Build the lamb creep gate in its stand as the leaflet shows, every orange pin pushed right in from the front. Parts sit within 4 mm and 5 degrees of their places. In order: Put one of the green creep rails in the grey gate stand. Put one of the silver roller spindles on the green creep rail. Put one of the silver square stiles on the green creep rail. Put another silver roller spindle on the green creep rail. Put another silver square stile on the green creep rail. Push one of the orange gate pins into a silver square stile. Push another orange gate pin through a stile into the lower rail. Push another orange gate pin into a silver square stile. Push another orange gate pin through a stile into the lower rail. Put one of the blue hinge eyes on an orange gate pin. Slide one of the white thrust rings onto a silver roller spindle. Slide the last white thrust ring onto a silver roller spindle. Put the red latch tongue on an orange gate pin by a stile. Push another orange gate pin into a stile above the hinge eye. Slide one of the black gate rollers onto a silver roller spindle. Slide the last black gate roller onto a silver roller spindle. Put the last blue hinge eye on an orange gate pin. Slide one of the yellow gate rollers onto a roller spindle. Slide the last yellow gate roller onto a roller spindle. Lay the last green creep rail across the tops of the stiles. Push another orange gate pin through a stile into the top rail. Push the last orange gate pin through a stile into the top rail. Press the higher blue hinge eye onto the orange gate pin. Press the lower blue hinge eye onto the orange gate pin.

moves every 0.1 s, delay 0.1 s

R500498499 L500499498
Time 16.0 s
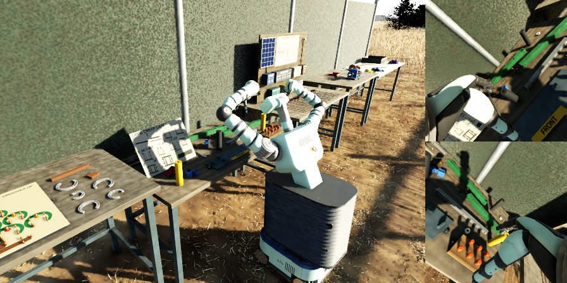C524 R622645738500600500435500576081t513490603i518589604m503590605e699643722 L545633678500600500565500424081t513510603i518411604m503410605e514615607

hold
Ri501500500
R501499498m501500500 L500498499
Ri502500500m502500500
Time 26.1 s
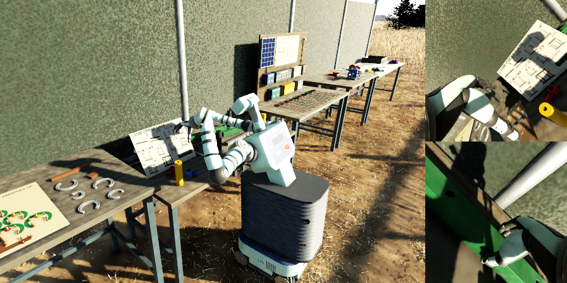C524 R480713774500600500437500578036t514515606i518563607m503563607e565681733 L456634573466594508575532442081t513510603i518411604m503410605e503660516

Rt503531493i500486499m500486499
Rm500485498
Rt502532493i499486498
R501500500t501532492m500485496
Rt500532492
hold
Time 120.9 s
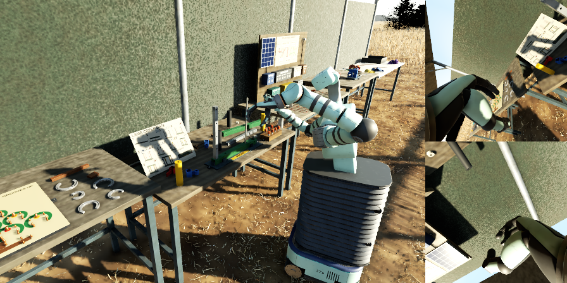C524 R610629760531474592405484527015t514521590i514559592m505536562e677682701 L543596517456588483586535464049t509491604i517430605m503430606e639591478

B500503514
B501504515
B501504516
B501504516
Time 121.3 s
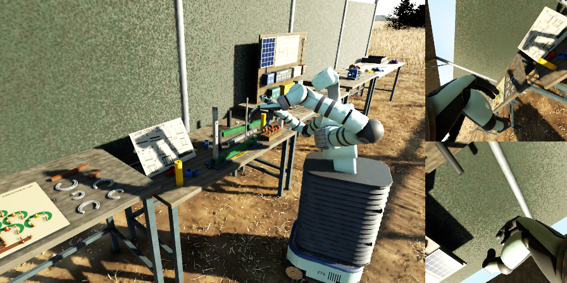C524 R601629755527474593404484523015t514521590i514559592m505536562e671682699 L545596510457588481588535468049t509491604i517430605m503430606e643591475

B501504516
B501504517
B500504517
B500505517
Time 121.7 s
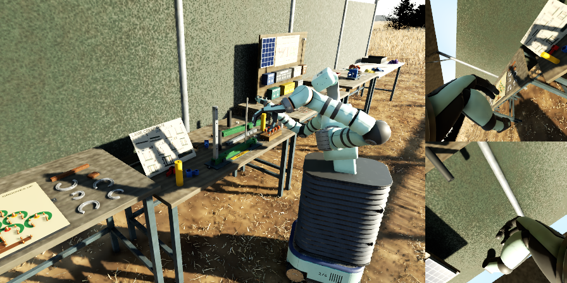C524 R590629749522474594403484518015t514521590i514559592m505536562e664682697 L548596501458588478589535472049t509491604i517430605m503430606e647591471

B501505517
B501504517
B501504516
B501504515
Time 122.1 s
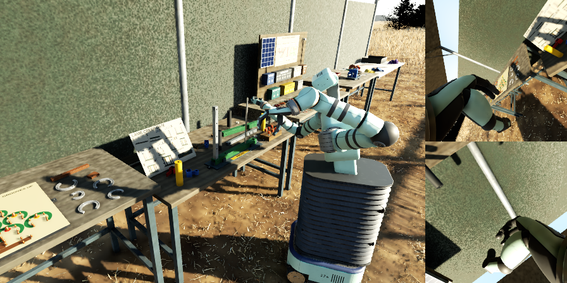C524 R581629742517474595402484513015t514521590i514559592m505536562e657682694 L551596492460588476591535477049t509491604i517430605m503430606e652591468

B501503514
B500503513
B500503512
B500503511
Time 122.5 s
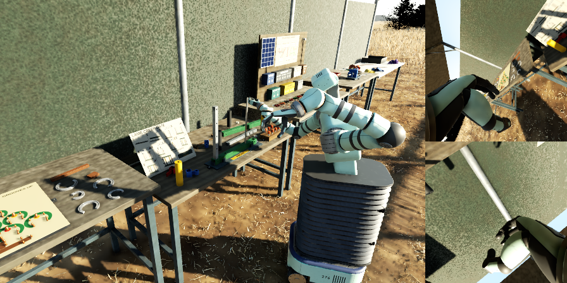C524 R574629737513474596402484509015t514521590i514559592m505536562e651682692 L554596486461588475592535481049t509491604i517430605m503430606e656591465

B501503510
B501502508
B500501507
B500501505
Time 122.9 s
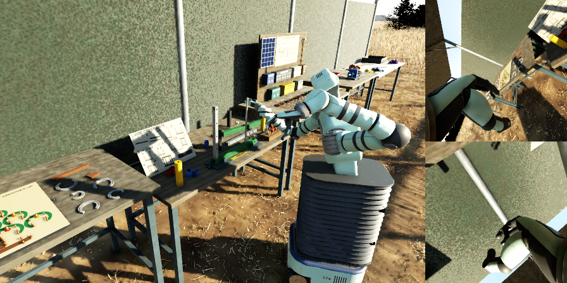C524 R569629733510474596401484506015t514521590i514559592m505536562e648682690 L556596482461588474592535483049t509491604i517430605m503430606e659591464

B500501503
hold
B500500501
hold
